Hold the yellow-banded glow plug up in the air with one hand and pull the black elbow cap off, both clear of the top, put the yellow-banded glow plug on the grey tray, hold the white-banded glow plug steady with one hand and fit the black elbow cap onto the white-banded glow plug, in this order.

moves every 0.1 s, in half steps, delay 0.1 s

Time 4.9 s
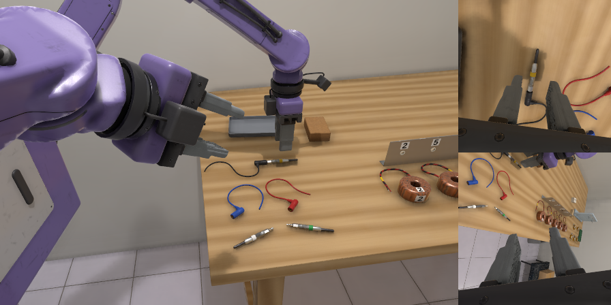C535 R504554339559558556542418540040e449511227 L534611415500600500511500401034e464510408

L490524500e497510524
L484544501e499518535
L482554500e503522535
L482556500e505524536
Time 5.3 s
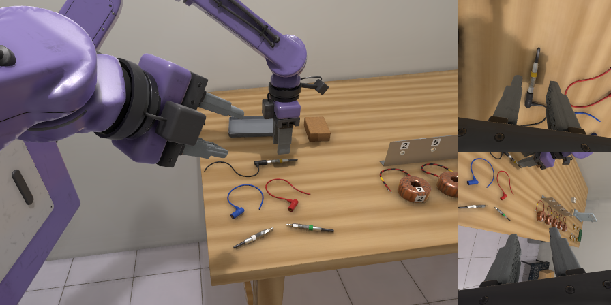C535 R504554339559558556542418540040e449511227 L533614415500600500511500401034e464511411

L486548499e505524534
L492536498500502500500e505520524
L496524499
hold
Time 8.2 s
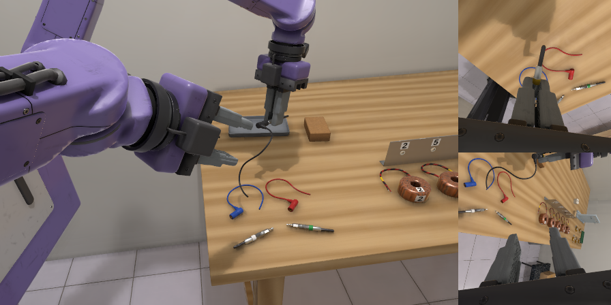C535 R507561344559558556542418540040e454512233 L526587402485598487574502433009e456503405

R508512510500500498500 L487458461498456518500
R509512508 L487464461498456518500e501492465
R509510508 L486474458500456518500
R509510508 L486480458502456519500
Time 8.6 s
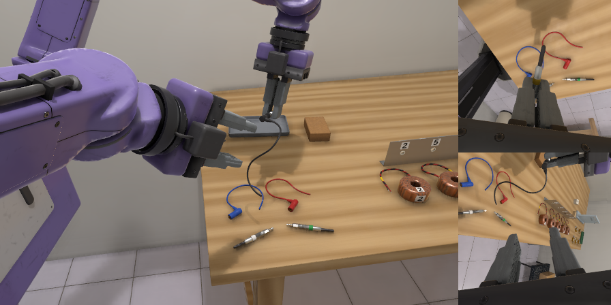C535 R508563345560557556541418540040e455512235 L524580396480596482589510455009e455501400

R509510508 L486488456502458519500
R509512508 L488494459502458521500
R509512508 L488498459502458521500
R511512508 L488498459504458521500
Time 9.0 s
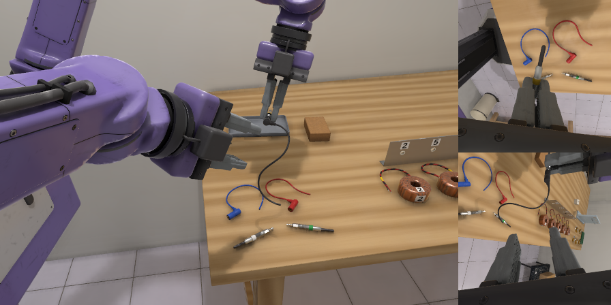C535 R510565347560557556541418540040e457512237 L521578388474594477595521479009e456501394

R511510506 L486498456504458521500
R509510506 L486498456506458522500
R509510506 L487500454506458522500
R509510508 L486500456505458524500
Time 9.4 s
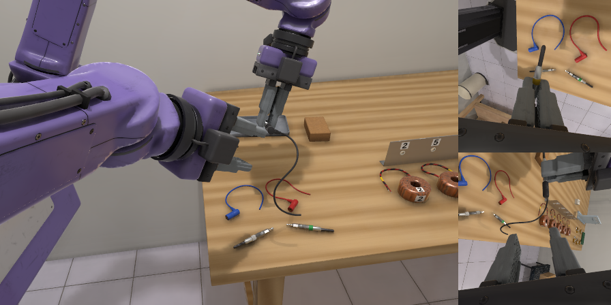C535 R511567348560557556541418540040e458513238 L520578382469591474595532501009e457501390

R511510508 L487498454505458524500
R511510508 L486498456507460524500e506502473
R511510506 L486496456507460524500
R511510506 L484498456509462524500
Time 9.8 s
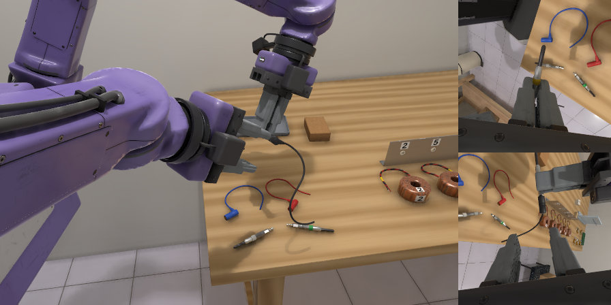C535 R513569349560557556541418540040e460514240 L517578373464588468585545528009e458501387

R511508504 L487498454509460526500
R511510506 L486498456509462526500
R511508506 L489498461508466522500
R511510508 L492498470507474518500
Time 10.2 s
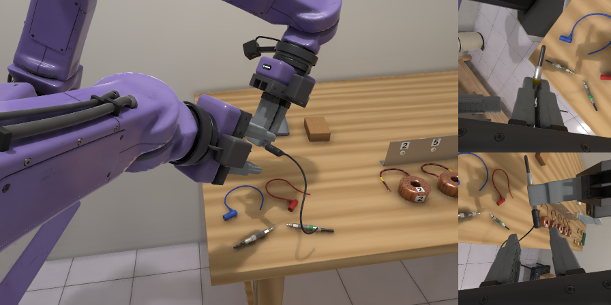C535 R515570350560557556541418540040e461515241 L515577366458584464568555549009e459502383

R509506506 L493498482504484511500
R507506505
hold
L500500500
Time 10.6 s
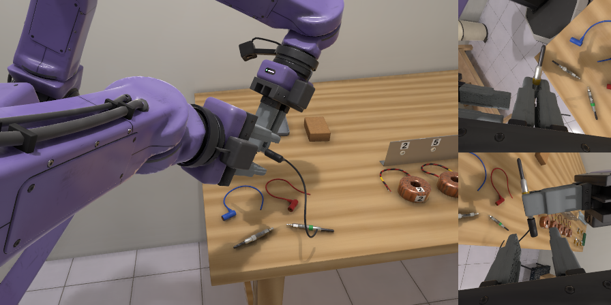C535 R517572351560557556541418540040e463515243 L514577363457582462559558556009e459502382

R500500500
hold
hold
hold
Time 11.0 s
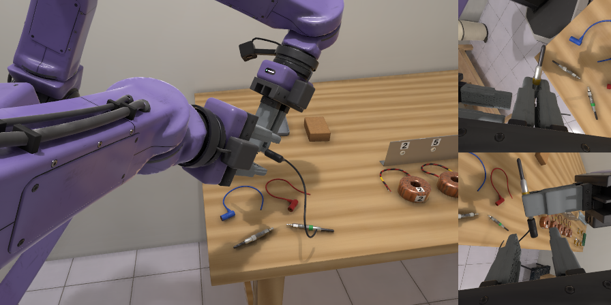C535 R517572351560557556541418540040e463516243 L514577363457582462559558556009e459502382

hold
hold
hold
hold
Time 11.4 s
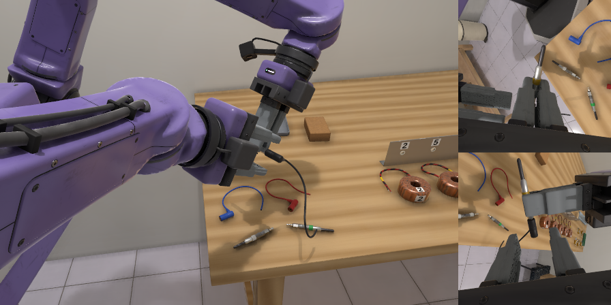C535 R517572351560557556541418540040e463516243 L514577363457582462559558556009e459502382

hold
hold
hold
hold
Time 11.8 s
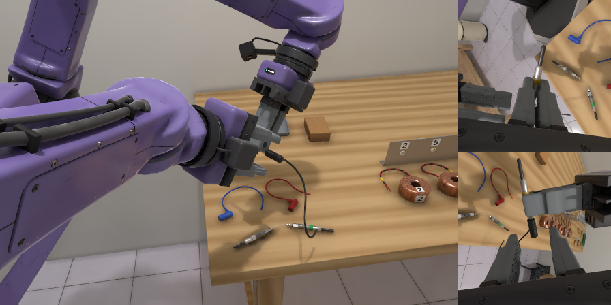C535 R517572351560557556541418540040e463516243 L514577363457582462559558556009e459502382

hold
hold
hold
hold
